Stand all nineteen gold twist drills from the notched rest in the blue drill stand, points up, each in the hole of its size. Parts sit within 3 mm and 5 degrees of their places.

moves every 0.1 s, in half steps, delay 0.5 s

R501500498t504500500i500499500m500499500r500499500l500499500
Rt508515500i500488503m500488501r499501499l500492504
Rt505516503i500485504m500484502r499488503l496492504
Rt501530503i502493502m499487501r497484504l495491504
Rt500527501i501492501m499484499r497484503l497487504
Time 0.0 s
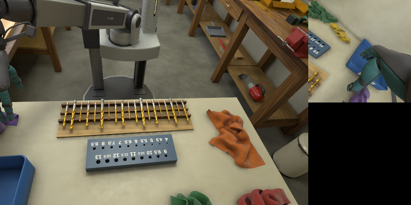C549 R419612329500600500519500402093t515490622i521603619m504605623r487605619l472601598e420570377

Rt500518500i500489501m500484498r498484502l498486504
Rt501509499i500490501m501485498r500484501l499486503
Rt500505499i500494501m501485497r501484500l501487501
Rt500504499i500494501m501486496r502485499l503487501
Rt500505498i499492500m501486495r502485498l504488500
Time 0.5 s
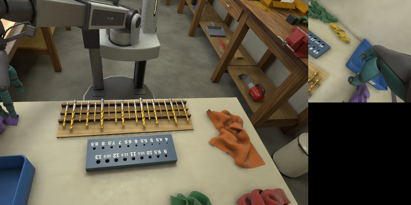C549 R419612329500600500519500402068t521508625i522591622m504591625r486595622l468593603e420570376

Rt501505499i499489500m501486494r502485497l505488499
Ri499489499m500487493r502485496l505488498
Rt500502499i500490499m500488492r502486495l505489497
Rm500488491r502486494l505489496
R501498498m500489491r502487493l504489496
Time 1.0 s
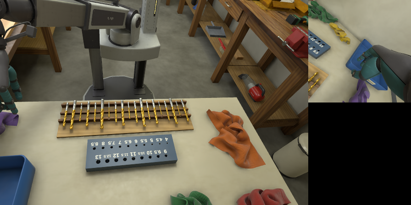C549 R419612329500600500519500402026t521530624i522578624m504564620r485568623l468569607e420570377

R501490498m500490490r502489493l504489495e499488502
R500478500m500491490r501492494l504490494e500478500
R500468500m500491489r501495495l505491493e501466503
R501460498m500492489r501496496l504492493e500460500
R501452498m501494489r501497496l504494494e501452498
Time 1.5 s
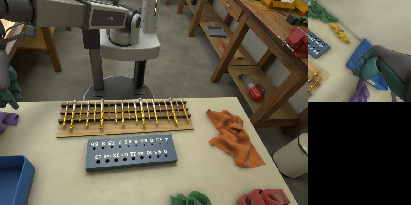C549 R419612329500600500519500402005t521534622i521564623m505546609r488547617l475553604e420570377

R501446498m501496491r500497496l503496495e498448499
R501456498m500498493r500498496l501497496e500454500
R501456498m500500494r500498496l501498496e503454499
R501456498m500501495r500498496l501498496e500454500
R501452498m500501495r500498495l501499496e500452500
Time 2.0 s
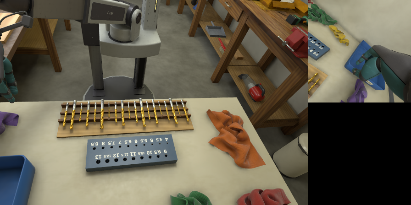C549 R419604329500600500519500402000t521534622i521563623m505529591r491534607l481535594e420564377

R501460498m500501495r500498495l500499496e500458500
R500456500m500501495r501498495l500499496e500456500
R500454500r501498495l500499496e500454500
R501452498r500498495l500499496e500452500
R501458498r500499495l500499496e503456499
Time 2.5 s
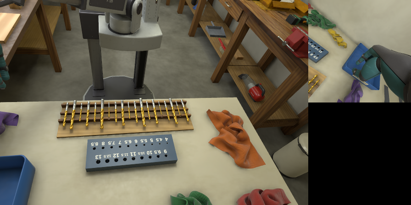C549 R419591329500600500519500402000t521534622i521563623m506527580r491530601l484531587e420551376

R501456498r500499495l500499496e500456500
R501458498r500499495l500499496e500458500
R501462498r500499495l500500496e500462500
R501470498r500500495l500500496e500468500
R501464498r500500495l500500496e500462500
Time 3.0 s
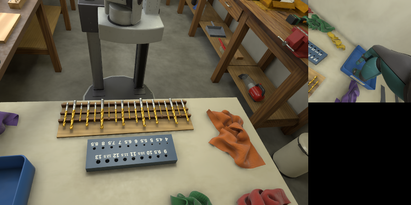C549 R419580329500600500519500402000t521534622i521563623m506529574r492527593l484529581e420539376

R501456498r500500495e500456500
R501458498r500500496e500458500
R501462498e500462500
R501468498e500466500
R501470498e500468500
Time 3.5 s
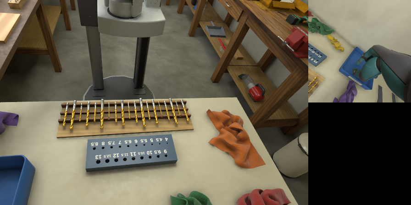C549 R419569329500600500519500402000t521534622i521563623m506529574r491526585l483528573e420529376

R501478498e501474503
R501490498e499488502
hold
hold
hold
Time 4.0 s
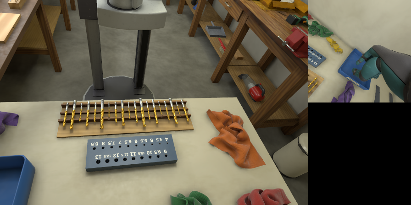C549 R419559329500600500519500402000t521534622i521563623m506529574r491526581l483528571e420519376

R508506501502494501500
R518518505503486499500
R534536511505480498500
R547552516507476498500
R562566522507474498500
R569574527505474498500
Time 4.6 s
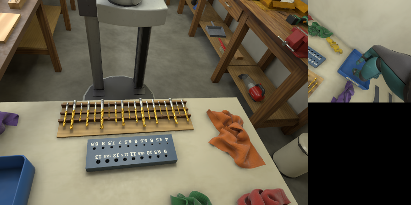C549 R419557329500600500519500402000t521534622i521563623m506529574r491526581l483528571e420516376

R573578528505474498500
R573580528505474498500
R573580528507474498500
R572578525507474498500
R574578526507474498500
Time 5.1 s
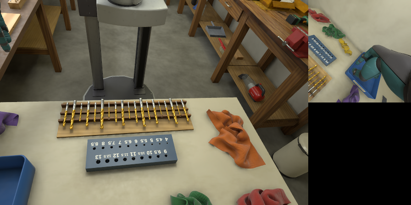C549 R430570334500600505538505408000t521534622i521563623m506529574r491526581l483528571e425524377

R571576527505474498500
R571576527505474498500
R571578527505474498500
R574578526508474497500
R573578528508474497500
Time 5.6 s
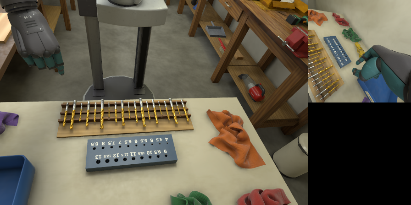C549 R449591342500599510559508420000t521534622i521563623m506529574r491526581l483528571e437542380

R573578528505476498500
R573578528505476498500
R573576528505474498500
R567572526505474498500
R560564523507474498500
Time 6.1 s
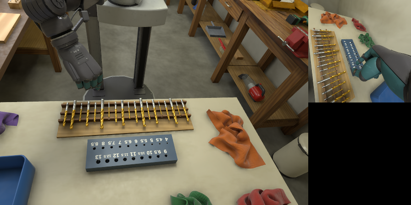C549 R468611350499599516577511437000t521534622i521563623m506529574r491526581l483528571e450559381

R547552516507476498500
R532534510505480498500
R519520505503484497500
R510508502
hold
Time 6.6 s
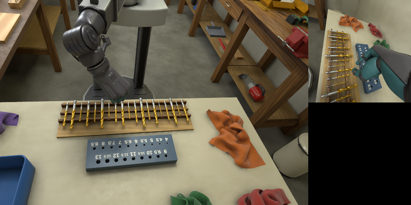C549 R487631358496598520589513456000t521534622i521563623m506529574r491526581l483528571e464575382

R498500499500500500500
hold
hold
R501500498
R503500499 B500499500
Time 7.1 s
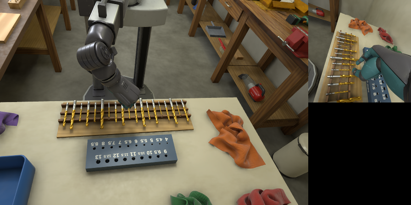C549 R493638360494597522594513470000t521534622i521563623m506529574r491526581l483528571e471583379

R506500502 B501497500
R506500502 B501496500
R507500503 B501495500
R510500502 B501494500
R513500505 B501493500
R514500503 B502493500
R515500506 B502492500
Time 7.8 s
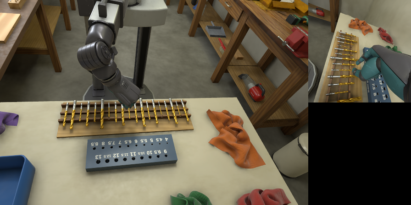C549 R494638361494597522594513470000t521534622i521563623m506529574r491526581l483528571e471583379

R518500505 B502490500
R519500507 B502489500
R521500508 B502489500
R522502509 B502488500
R524500509 B503487500
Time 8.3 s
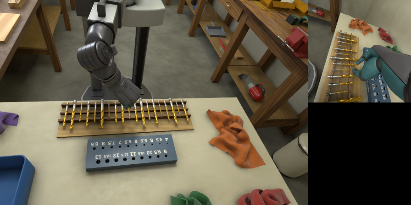C549 R494638360494597522595513470000t521534622i521563623m506529574r491526581l483528571e470583379

R524500509 B503486500
R525500507 B503486500
R526500510 B503486499
R528500511 B503485499
R530500512 B503484500
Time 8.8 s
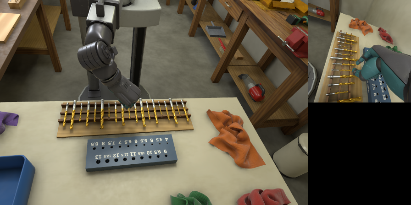C549 R494638361494597522595513470000t521534622i521563623m506529574r491526581l483528571e469583379

R530500512 B504483500
R530500512 B504483500
R532502512 B504483500
R532500512 B503483500
R532500512 B503483500
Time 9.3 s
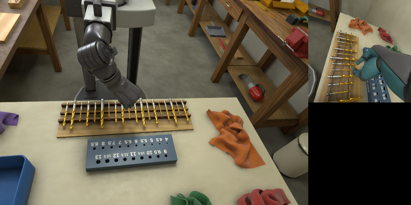C549 R494638360494597522594513470000t521534622i521563623m506529574r491526581l483528571e468582379

R534500513 B503483500
R532500512 B504482500
R534500513 B504482500
R532500512 B504482500
R532500512 B504483500
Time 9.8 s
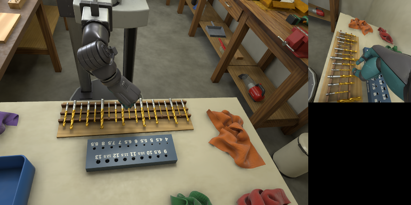C549 R494638360494597522594513470000t521534622i521563623m506529574r491526581l483528571e466582379

R532500512 B504483500
R530500512 B503483500
R530500512 B503483500
R530500512 B503484500
R528500511 B503484499
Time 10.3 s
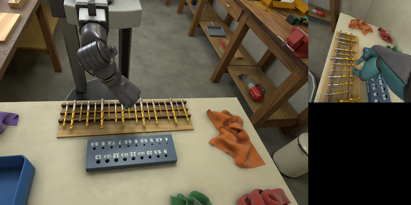C549 R494638360494597522594513470000t521534622i521563623m506529574r491526581l483528571e465582378

R528500511 B503485499
R526500510 B503485500
R527500508 B503486500
R524500509 B503487500
R522500509 B503488500
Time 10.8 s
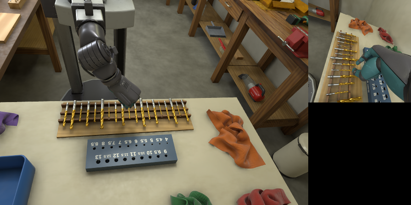C549 R494638360494597522594513470000t521534622i521563623m506529574r491526581l483528571e463582378

R521500508 B503488500
R521500508 B502488500
R517500506 B502490500
R515500506 B502491500
R516500504 B502492500
